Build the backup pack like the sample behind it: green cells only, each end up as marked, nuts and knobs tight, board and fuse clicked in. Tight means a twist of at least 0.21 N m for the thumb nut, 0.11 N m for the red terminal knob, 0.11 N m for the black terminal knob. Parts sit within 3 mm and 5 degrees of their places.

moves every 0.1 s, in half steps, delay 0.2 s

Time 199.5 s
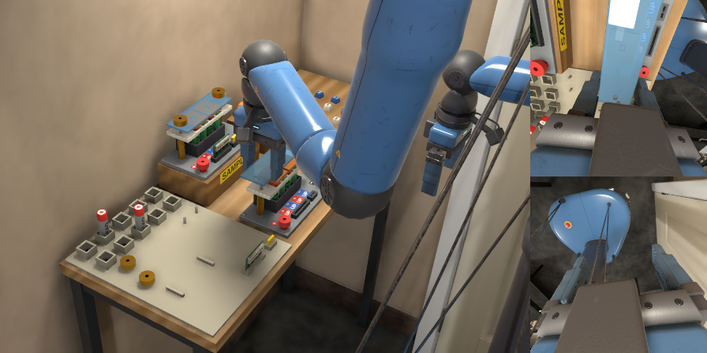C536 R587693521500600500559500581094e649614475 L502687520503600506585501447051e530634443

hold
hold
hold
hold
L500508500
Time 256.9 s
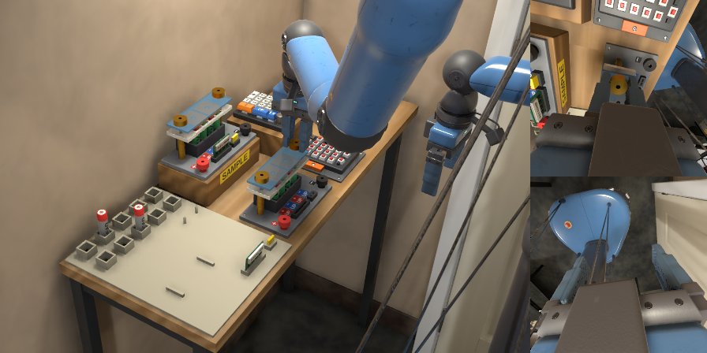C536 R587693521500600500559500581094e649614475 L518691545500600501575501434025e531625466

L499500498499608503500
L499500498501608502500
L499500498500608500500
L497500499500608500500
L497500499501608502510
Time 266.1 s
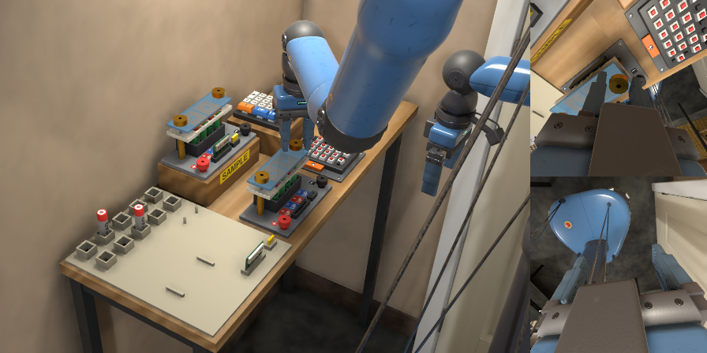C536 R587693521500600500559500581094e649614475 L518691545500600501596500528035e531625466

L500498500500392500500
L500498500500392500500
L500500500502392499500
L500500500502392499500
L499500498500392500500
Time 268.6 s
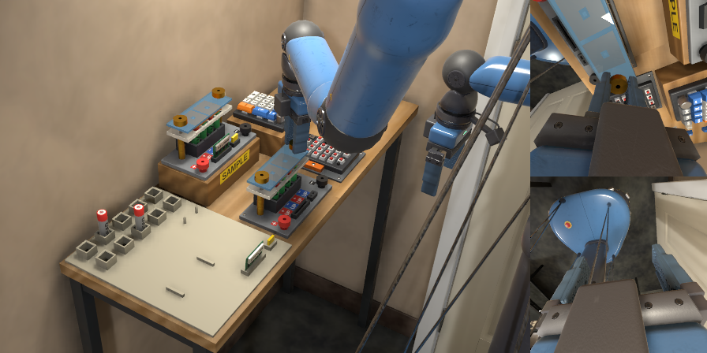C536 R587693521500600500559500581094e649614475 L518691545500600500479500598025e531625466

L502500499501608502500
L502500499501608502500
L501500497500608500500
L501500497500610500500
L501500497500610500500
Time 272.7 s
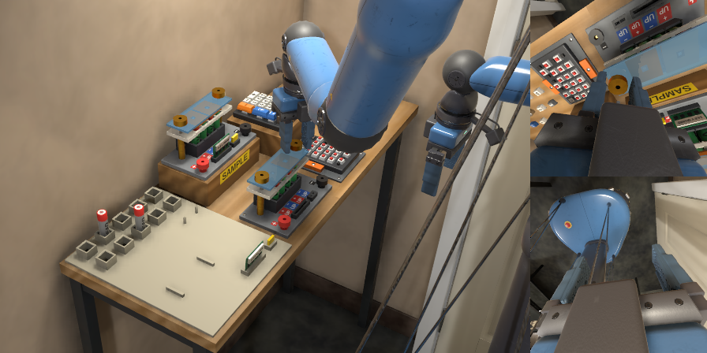C536 R587693521500600500559500581094e649614475 L518692545500600500407500464036e531625466

L500500500502418499500
L500500500502400499500
L500500500500396500500
L500500500500396500500
L500500500500396500485
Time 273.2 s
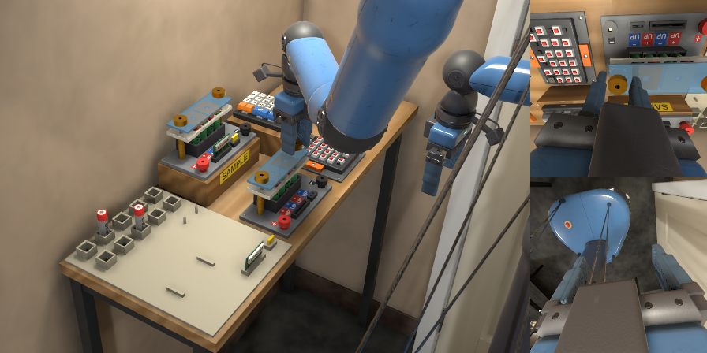C536 R587693521500600500559500581094e649614475 L518691545500600501446501416035e531625466

L500498500499396498500
L500498500499402498500
L500500500500440500500
L500500500500480500500
hold
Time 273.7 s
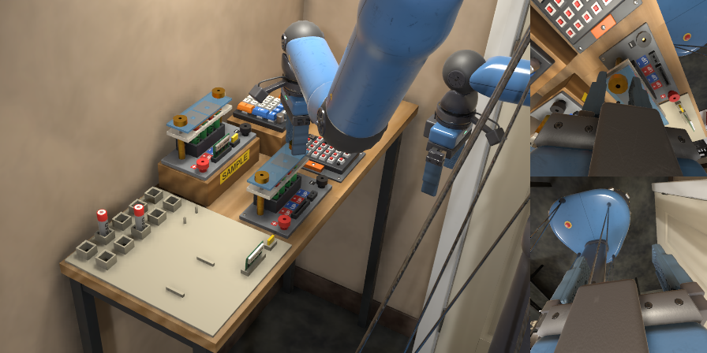C536 R587693521500600500559500581094e649614475 L518691545500600500530500405035e531625466

hold
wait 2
L500500500500530500500
L500500500500558500500
L500500500501570502500
L500500500501572502504
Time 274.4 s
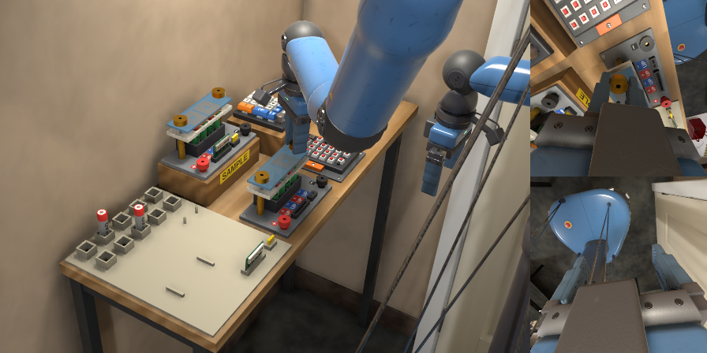C536 R587693521500600500559500581094e649614475 L518691545500600500525500403027e531625466

L502500499500570500500
L499500498500564500500
L499500498500538500504
hold
hold
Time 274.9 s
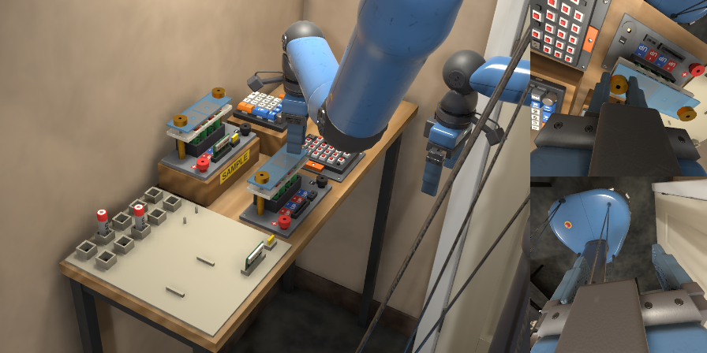C536 R587693521500600500559500581094e649614475 L518691545500600501468500405026e531625466

L499500498500504500500
hold
hold
hold
L499500498500530500500
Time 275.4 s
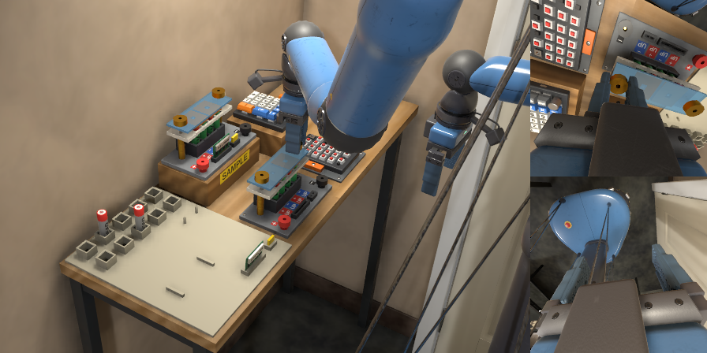C536 R587693521500600500559500581094e649614475 L518691545500600501463501407026e531625466

L499500498500560500500
L501500497500570500504
L501500497500572500500
L499500498501570502500
L499500498501564502500
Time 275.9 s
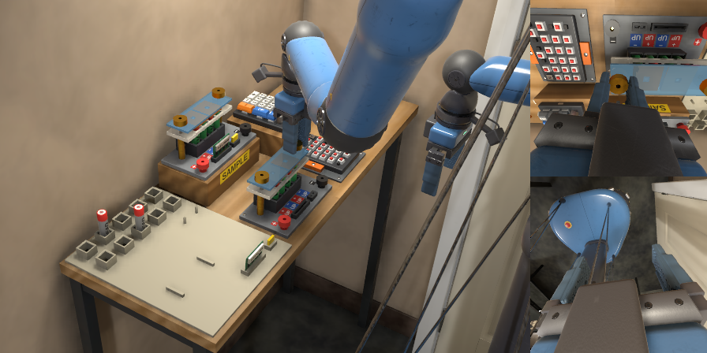C536 R587693521500600500559500581094e649614475 L518692545500600501429501430027e531625466

L499500498500540500504
hold
hold
hold
hold
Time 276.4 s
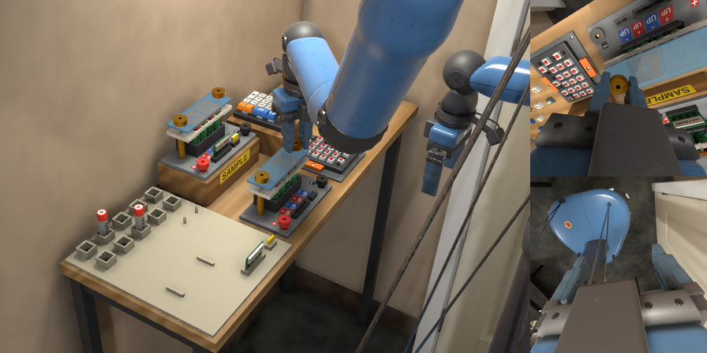C536 R587693521500600500559500581094e649614475 L518692545500600501408500461026e531626466

hold
L500500500500502500510
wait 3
L500498500
hold
L500492500
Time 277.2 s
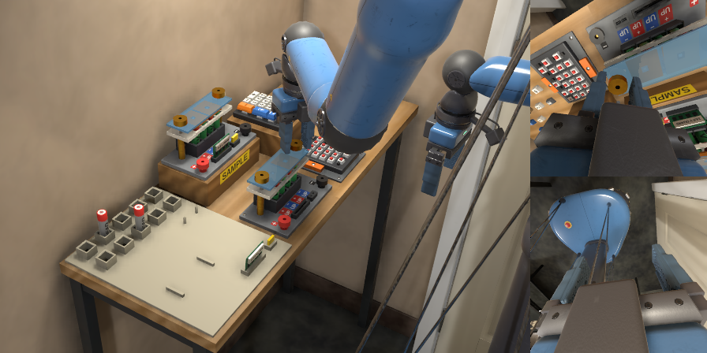C536 R587693521500600500559500581094e649614475 L518692545500600501408500461036e531626466

L500482500
L498474497500480500500
L494474490500444500500
L491482484500420500500
L490488483499414498500
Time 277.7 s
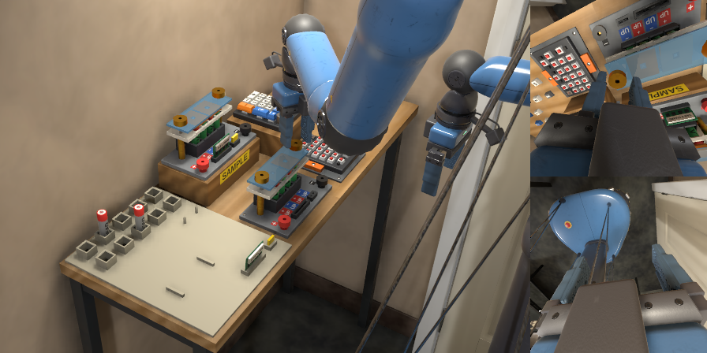C536 R587693521500600500559500581094e649614475 L517687544500600501413500450036e531626465

L488492484499414498500
L488496484500414500500
L491498484500414500500
L492498486499412498500
L492498486499412498500
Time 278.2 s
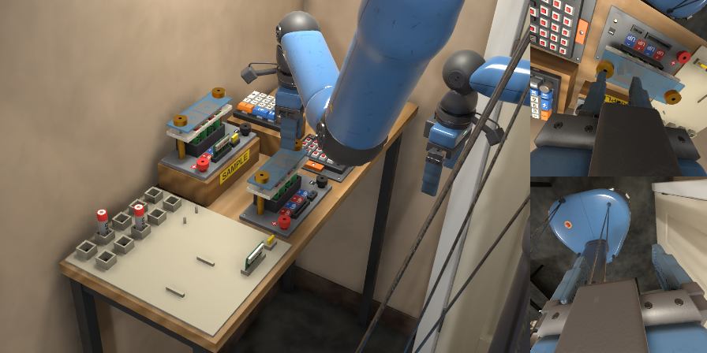C536 R587693521500600500559500581094e649614475 L514685539500600501486501401036e530628460

L491500484500414500500
L491500484500414500500
L490498487500412500500
L491500489499412498500
L493500488499414498500
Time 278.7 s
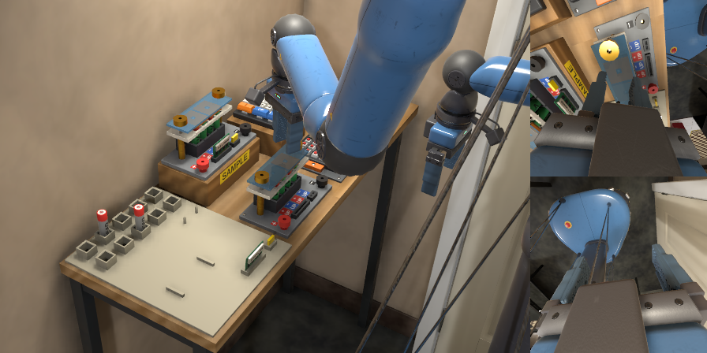C536 R587693521500600500559500581094e649614475 L512684535500600501564501423036e530629457

L492500486500414500500
L492500486500414500500
L493500488500414500500
L493500488500412500500
L492500486499412498500
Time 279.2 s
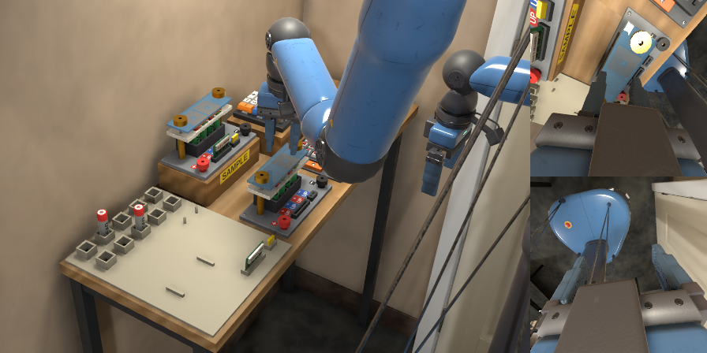C536 R587693521500600500559500581094e649614475 L510684532500600501600500496036e530631454

L490500487499412498500
L491500489500414500500
L492498486500414500500
L492498486500414500500
L492500486500412500500
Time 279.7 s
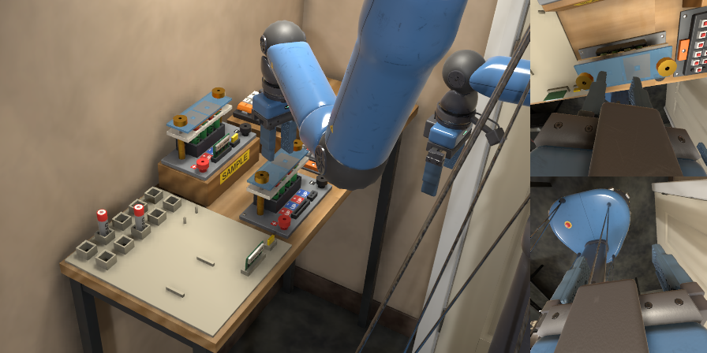C536 R587693521500600500559500581094e649614475 L507684528500600501570500572036e530631451

L491500484500412500500
L491500484499414498500
L491502484499414498500
L489502485500414500500
L488502484500414500500
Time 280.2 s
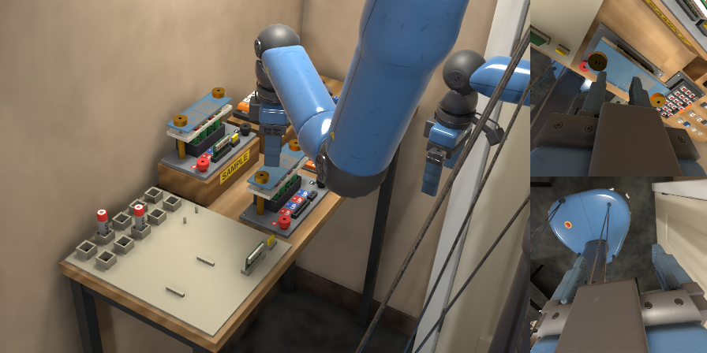C536 R587693521500600500559500581094e649614475 L505685524500600500493500600036e529632448

L489504481500412500500
L487510477500422500500
L483520475500438500500
L487526477500460500500
L493528488
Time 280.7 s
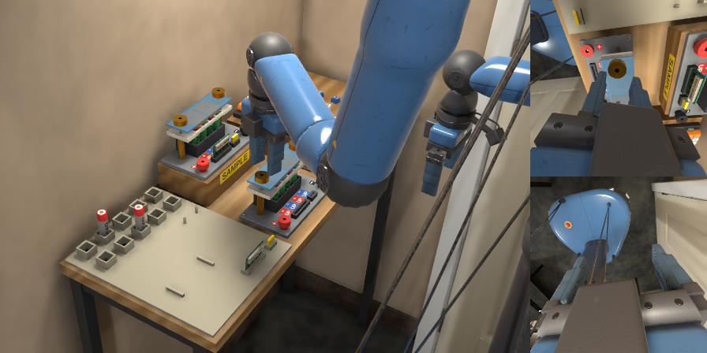C536 R587693521500600500559500581094e649614475 L502687519500600500431500572036e530633445

L497522495500496500484
hold
hold
hold
hold
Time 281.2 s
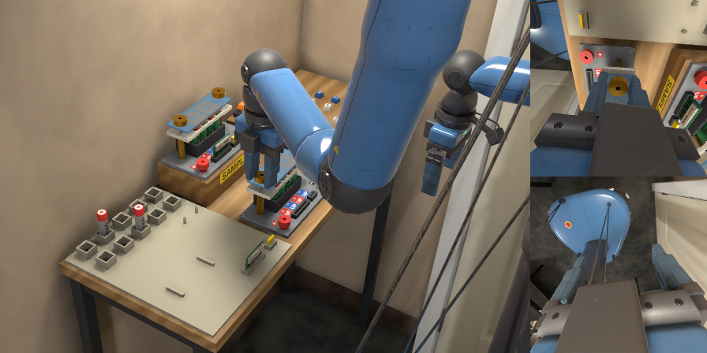C536 R587693521500600500559500581094e649614475 L500692517501600500422500562027e530634442

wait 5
L501498502
hold
hold
L501498502500544500500
L501498502500588500500
L503498501500602500500
L503498501500604500500
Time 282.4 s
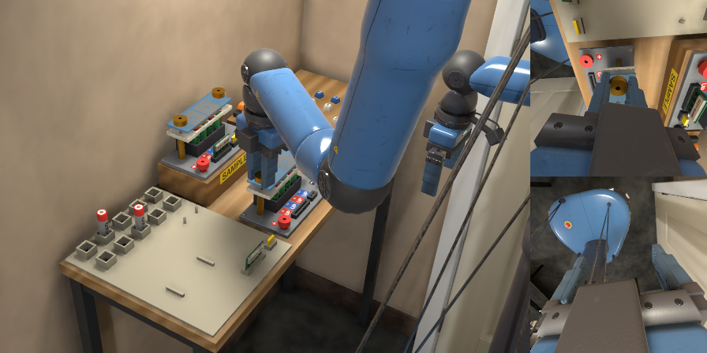C536 R587693521500600500559500581094e649614475 L500692517500600500438500578026e530634442

L503498501500604500500
L503498501500604500500
L502498499500606500500
L502498499500606500500
L503498498500604500500
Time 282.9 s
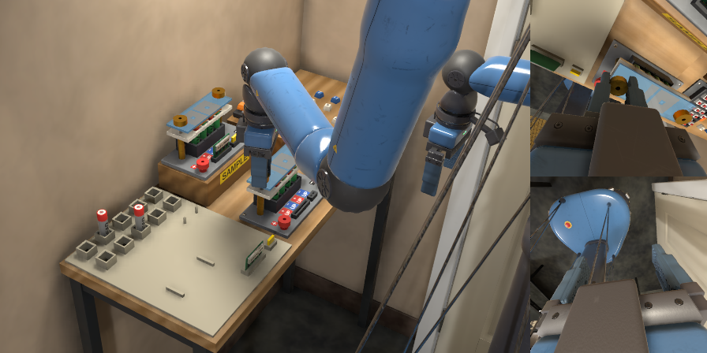C536 R587693521500600500559500581094e649614475 L500692517500600500540500592026e530634443

L503498498502604499500
L502498496500604500500
L501498497500604500500
L501498497500604500500
L501498497500604500500
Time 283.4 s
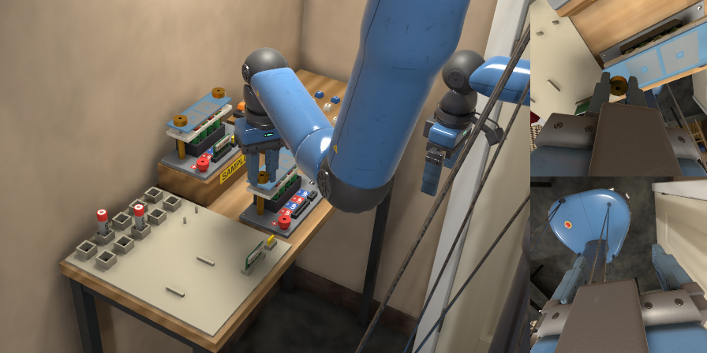C536 R587693521500600500559500581094e649614475 L500692517500600500596500527026e530634443

L501498497500604500500
L500498496500604500500
L498498497500604500500
L498498497501604502500
L498498497501604502500
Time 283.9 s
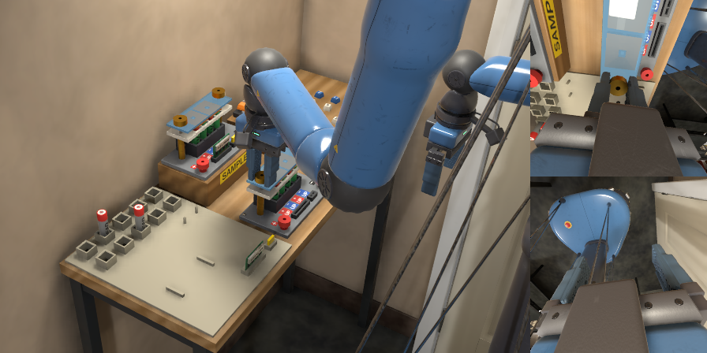C536 R587693521500600500559500581094e649614475 L501692517501600500570500428026e530634443

L498498497501598502500
L497498499500562500500
L499498498500522500504
hold
hold
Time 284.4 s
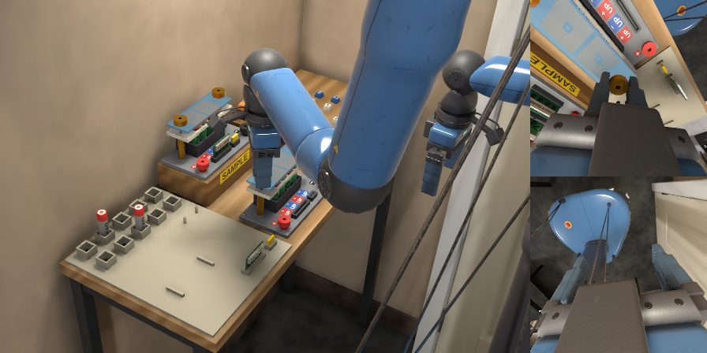C536 R587693521500600500559500581094e649614475 L500692517501600500512500401026e530634442

hold
hold
L500498500500502500500
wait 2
L500498500500532500500
L500498500500560500500
L500500500500568500500
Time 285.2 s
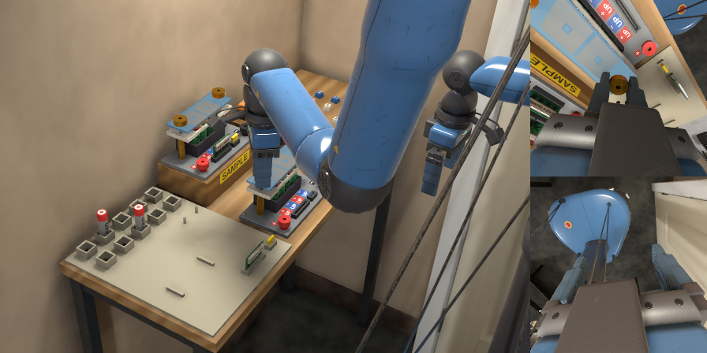C536 R587693521500600500559500581094e649614475 L500692517500600500508500400027e530634443

L500500500500570500500
L502500499500568500500
L502500499500562500504
L500500500500542500500
L500500500500518500504
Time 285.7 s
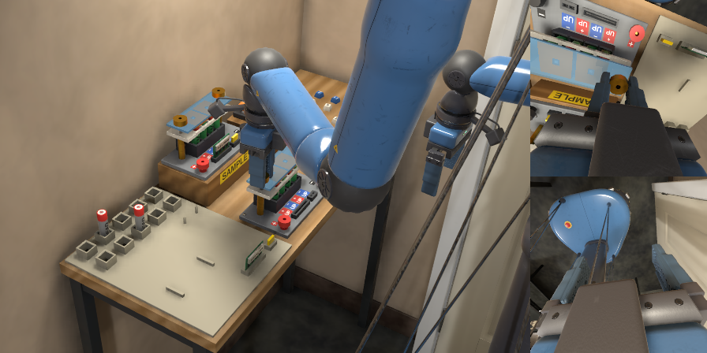C536 R587693521500600500559500581094e649614475 L500692517500600500453500412026e530634443

hold
hold
hold
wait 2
L500500500500518500500
L500500500500534500500
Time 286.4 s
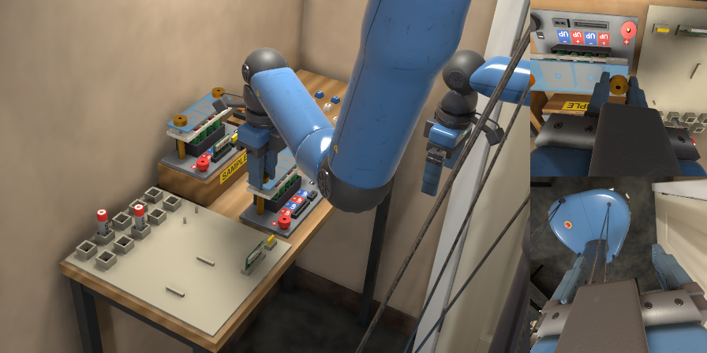C536 R587693521500600500559500581094e649614475 L500692517500600500437500422027e530634443

L500500500500540500500
L500500500502536499500
L500500500502522499500
L500498500500508500500
hold
